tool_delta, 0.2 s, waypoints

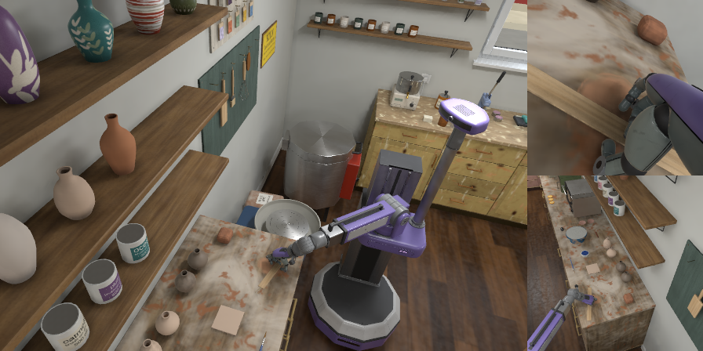R 143 1441 1062, -8 98 -16, -84 2 55, 23, tips 17 19 106, 17 78 105, 7 37 87, -9 32 78, -18 32 70. Camera 2318, 3 63 78, 100 -6 0

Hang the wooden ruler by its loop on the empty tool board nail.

R500500500499500501493t500503498i500495500m500500500r500500499l501501500
